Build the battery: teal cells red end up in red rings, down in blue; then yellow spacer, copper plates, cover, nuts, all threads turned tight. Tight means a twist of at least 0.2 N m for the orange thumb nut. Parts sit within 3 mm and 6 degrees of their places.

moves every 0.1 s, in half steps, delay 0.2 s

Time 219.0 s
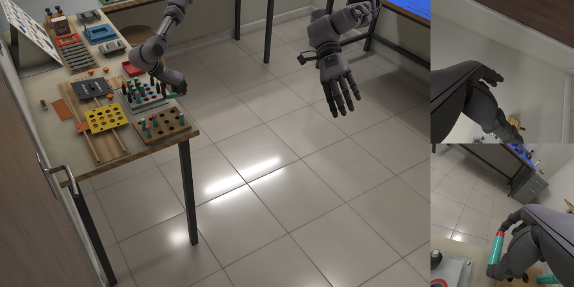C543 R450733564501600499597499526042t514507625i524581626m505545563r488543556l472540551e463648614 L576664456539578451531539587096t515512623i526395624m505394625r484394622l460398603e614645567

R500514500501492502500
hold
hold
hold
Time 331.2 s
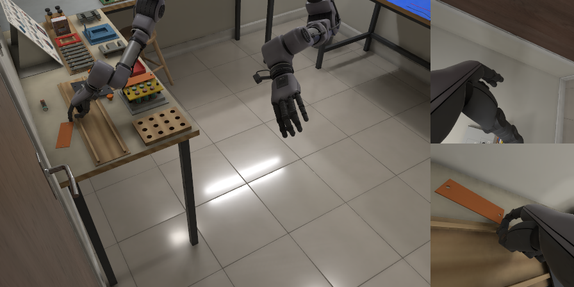C543 R365743542505600500400505503000t533578595i526609621m505540564r489538559l473536554e429660604 L544676450539578451531539587096t515512623i526395624m505394625r484394622l460398603e582656561

R500502500500500500500
Ri500499500
Ri500498500
R500500500i500499500
R500490503i500500499
R497480500i500501499
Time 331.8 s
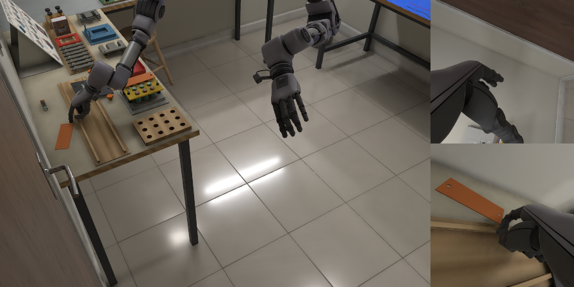C543 R365743541505600500400505503000t533578595i526609622m505540564r489538559l473536554e430660602 L544676450539578451531539587096t515512623i526395624m505394625r484394622l460398603e583656561

R488476487500500503500
R476478468i500501500
R469484451501498504500
R463490443500496507500
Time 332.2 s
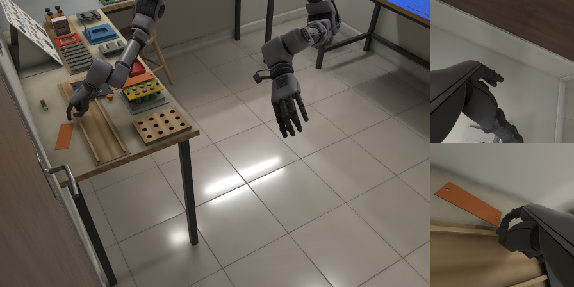C543 R364739540504600500400504503000t533578595i526610621m505540564r489538559l473536554e429660603 L544676451539578451531539587096t515512623i526395624m505394625r484394622l460398603e583656561

R460496440500498507500
R460498445499498506500
R468498457499498506500
R479498471
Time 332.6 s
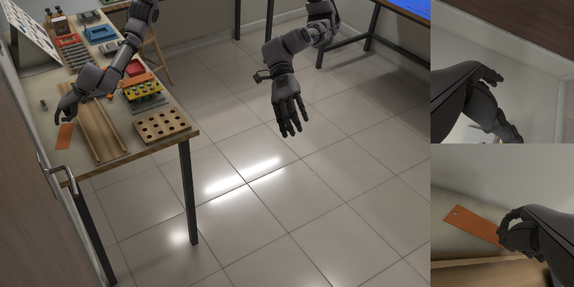C543 R356737528500600500400500501000t533578595i526610621m505540564r489538559l473536554e425658590 L544676450539578451531539587096t515512623i526395624m505394625r484394622l460398603e583656561

R492500486
hold
hold
hold
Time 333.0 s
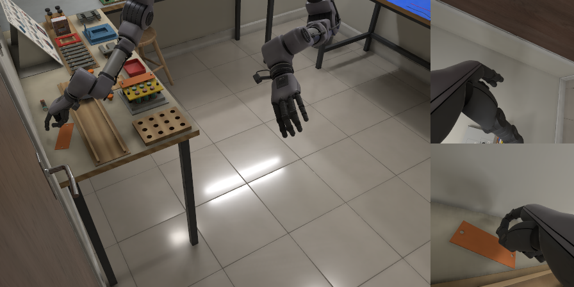C543 R351736521498600500400498500000t533578595i526610621m505540564r489538559l473536554e422656581 L544676450539578451531539587096t515512623i526395624m505394625r484394622l460398603e583656561

hold
Rt500499502
Rt499485515i500498501m500500502
Rt493454530i500497502m500501505r500500502l500500501
Rt487431528i499492504m500502507r500501505l500501503
Rt486429514i500496503m500501506l500501504
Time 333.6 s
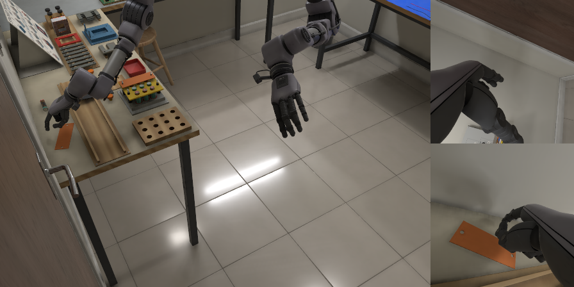C543 R351736521498600500400498500000t533570604i526609622m505540565r489538559l473536554e422656582 L544676450539578451531539587096t515512623i526395624m505394625r484394622l460398603e583656561

Rt488452500m500502505r500501504l500501504
Rt493475496m500502504r500501503
Rt496489497
hold
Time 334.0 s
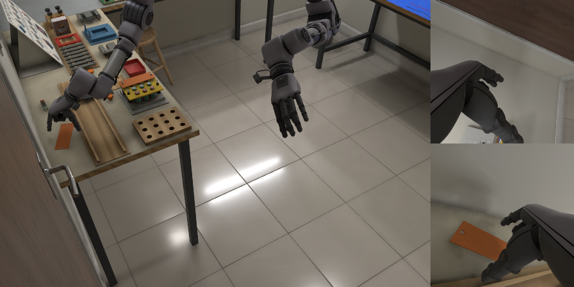C543 R351737522498600500400498500064t517495625i526605625m505542572r489539564l473537559e422656582 L544676450539578451531539587096t515512623i526395624m505394625r484394622l460398603e583656561

hold
Rt500501500i499495501
Rt500505501i499492501
Rt500508501i499490500
Rt500510501i499490500
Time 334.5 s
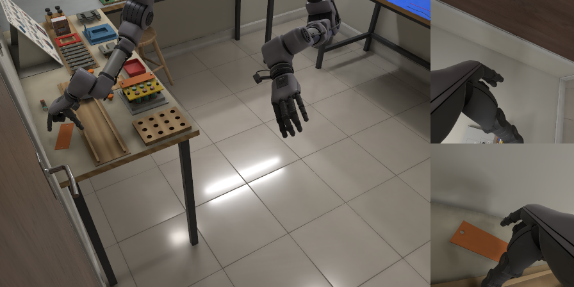C543 R351737522498600500400498501067t515490623i525600626m505544574r489540566l473537559e422656582 L544676450539578451531539587096t515512623i526395624m505394625r484394622l460398603e583656561

Rt500510501i499490496
Rt500510496i499490491
Rt500511490i499490487
Rt500511487i500496493
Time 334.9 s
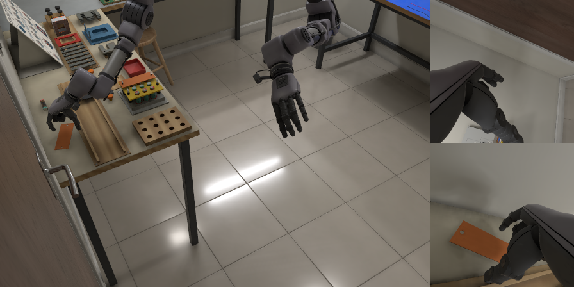C543 R351736522498600500400498501050t515501625i524587624m505544574r489540566l473537559e422656582 L544676450539578451531539587096t515512623i526395624m505394625r484394622l460398603e583656561

Rt500505492i500496494
Rt500504493i500497496
Rt500501500i500498499
Rt500505499i500496499m500500498r500501498l500501499
Rt500501499i500501500m500499500r500501500l500500501
Rt500502499i500498499m500500499l500501500
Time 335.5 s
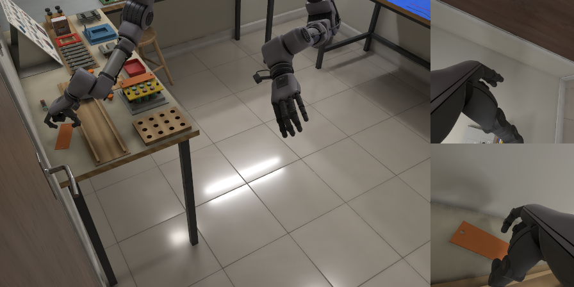C543 R351736522498600500400498501032t515514611i524578611m505544574r489540566l473537559e422656582 L544676450539578451531539587096t515512623i526395624m505394625r484394622l460398603e583656561

Rt500504499i500497499m500500498r500500499l500500498
Rt500506499i499494498m500500497r500500497
Rt500499498i500502499m500500501r500500501l500500501
R499500498l500500502
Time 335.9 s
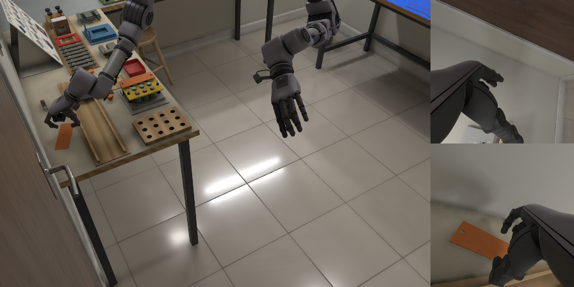C543 R351736522498600500400498500027t515518610i523574610m505544572r489540564l473538558e422656582 L544676450539578451531539587096t515512623i526395624m505394625r484394622l460398603e583656561

R496506498
R492514496m500500501
R487524492t500499500
R486530491
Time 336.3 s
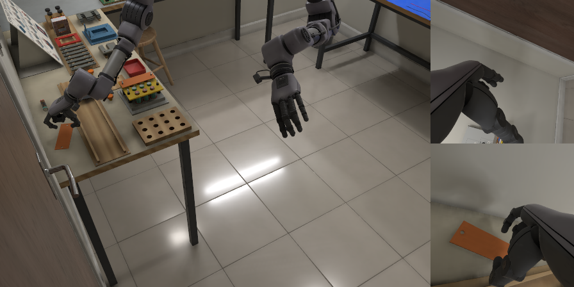C543 R350738521498600500400498501030t515516609i524577609m505544574r489540566l473538559e421656581 L544676450539578451531539587096t515512623i526395624m505394625r484394622l460398603e583656561

R491530494
R497526500
R500522500
R502514499
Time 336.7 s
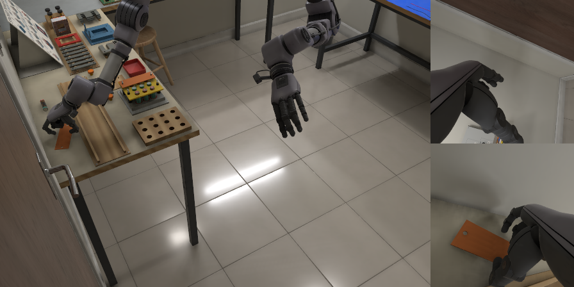C543 R348744520498600500400498500030t515516609i524577609m505543574r489540566l473538559e418652571 L544676450539578451531539587096t515512623i526395624m505394625r484394622l460398603e583656561

R500506500
R500504500
hold
hold
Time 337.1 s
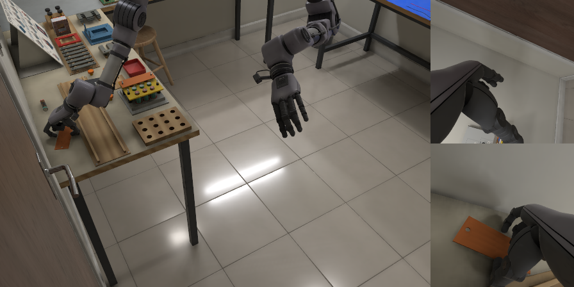C543 R348746520498600500400498500030t515516608i524577609m505543574r489540566l473538559e418651569 L544676450539578451531539587096t515512623i526395624m505394625r484394622l460398603e583656561

R502502503501502502500
Rt501501500i500499500
Rt501505500i500495500
hold
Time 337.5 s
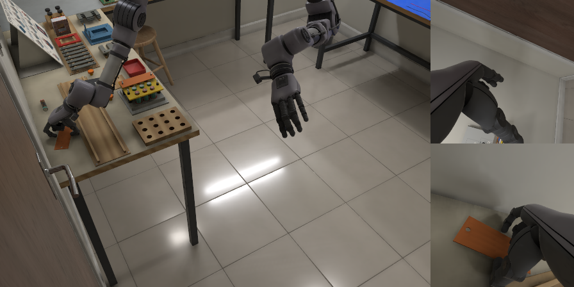C543 R348746520498600500400498501030t515516608i524577609m505543574r489540566l473538559e418651568 L544676450539578451531539587096t515512623i526395624m505394625r484394622l460398603e583656561

Rt500500501i499495500
R500502503t501504500i500498499
Rt501509499i500493498m500500497r500500497l500500498
Rt501514498i499490496
Rt501514498i499488496m500500497r500500497l500500497
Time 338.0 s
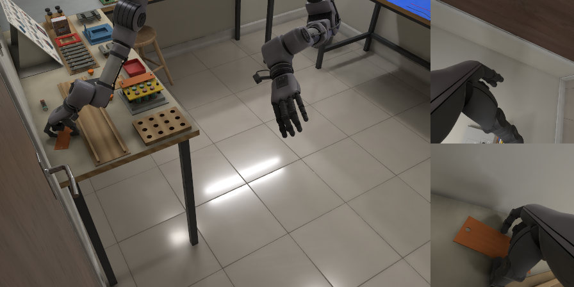C543 R348746520498600500400498501028t515516608i523575610m505543574r489540566l473538559e418651568 L544676450539578451531539587096t515512623i526395624m505394625r484394622l460398603e583656561

Rm500500497r500500497
R500496503m500500497l500500498
R500490503t502514497m500500497r500500497l500500498
R500484503m500500497r500500497l500500498
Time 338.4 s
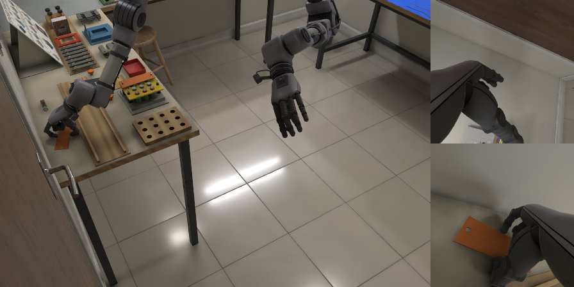C543 R348746519498600500400498501027t514517608i523575610m505544570r489541562l473538556e418651568 L544676450539578451531539587096t515512623i526395624m505394625r484394622l460398603e583656561

R500482500
R500488500i499487495m500500497r500501497l500501498
R499494498
hold
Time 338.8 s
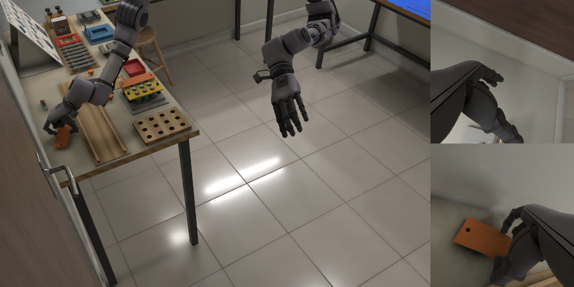C543 R348743520497600500400497501027t514518609i523575610m505544566r488541558l473538554e419652572 L544676450539578451531539587096t515512623i526395624m505394625r484394622l460398603e583656561

R500498500m500501498r500501499l500501498
hold
hold
R500488500
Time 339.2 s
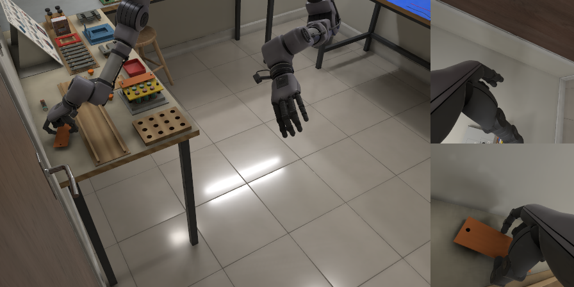C543 R348743520497600500400497501027t514518609i523575610m505544564r488542556l472539552e419653573 L544676450539578451531539587096t515512623i526395624m505394625r484394622l460398603e583656561

R501474502500498500500
R508464507500490500500
R517460512500478500500
R532454526500460500500
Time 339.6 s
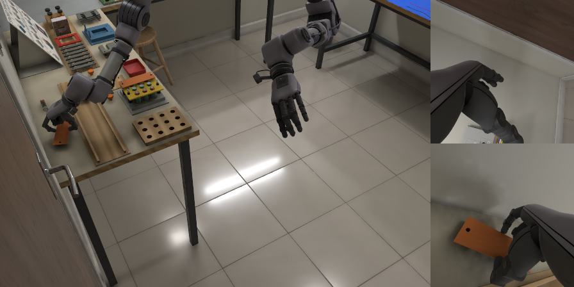C543 R349738520497600500400497498028t514518609i523575610m505545563r488542556l472540551e420655579 L544676450539578451531539587096t515512623i526395624m505394625r484394622l460398603e583656561

R546448535500444500500
R559444546499434498500
R566444548497430500500
R573452555497426500500
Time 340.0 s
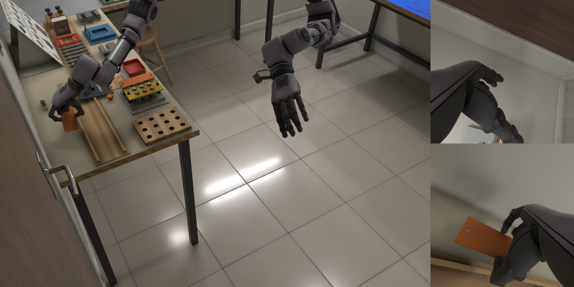C543 R356728526497600500406497467028t514518609i523575610m505545563r488542556l472540551e423658597 L544676451539578451531539587096t515512623i526395624m505394625r484394622l460398603e583656560

R577466557499430498500
R580476560499434498500
R584486562499436498500
R582496564499442498500
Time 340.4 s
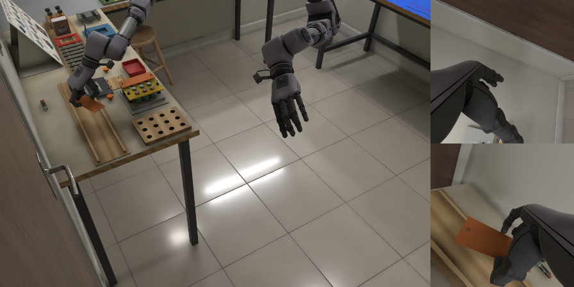C543 R373719538498600498436497423028t514518609i523575610m505545563r488542556l472540551e424654626 L544676450539578451531539587096t515512623i526395624m505394625r484394622l460398603e583656560

R584498562499444498500
R584500562500444497500
R584502562500444497500
R584500562500446497500
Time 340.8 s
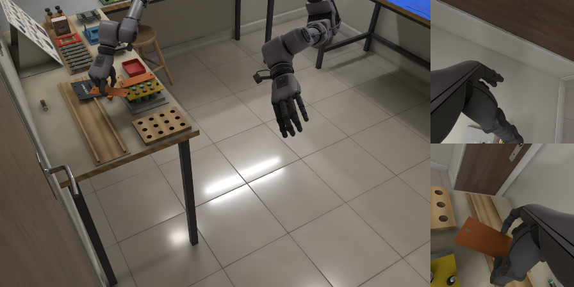C543 R394718554499600497480497402028t514518609i523575610m505545563r488542556l472540551e424641650 L544676450539578451531539587096t515512623i526395624m505394625r484394622l460398603e583656561

R581502562500446497500
R570508555500450497500
R556514546500456497500
R535518527500466497500
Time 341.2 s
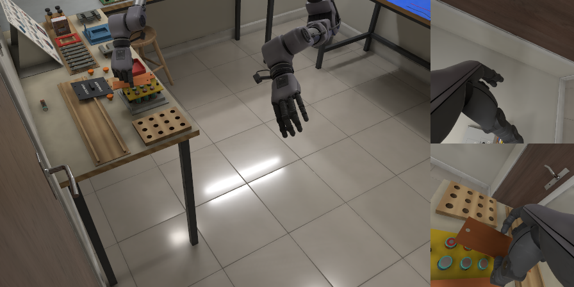C543 R410718565501600497515497401028t514518609i523575610m505545563r488542556l472540551e425634658 L544676450539578451531539587096t515512623i526395624m505394625r484394622l460398603e583656561

R513520510500480497500
R501514502500490497500t503514496r500501500l500501500
R498506501
R498502501500500500500
